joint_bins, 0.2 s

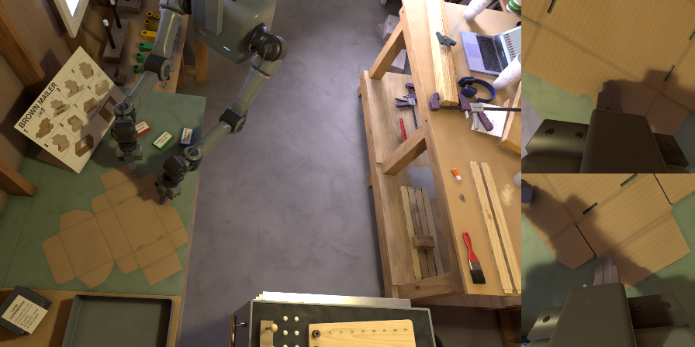R joints 50 -17 -8 49 -28 -79 2, 695 51 897, 29 26 -92, 68 -73 1, 0. L joints 39 0 2 69 -12 -84 5, 717 230 879, 41 -4 -91, -9 -100 0, 0. Torso joints 390. Base. Camera 1013 680 2238, -43 -14 -89, -57 81 15

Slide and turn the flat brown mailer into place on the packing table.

127 128 128 130 128 127 128 3 128 128 128 128 128 128 128 0 128 128 128 128
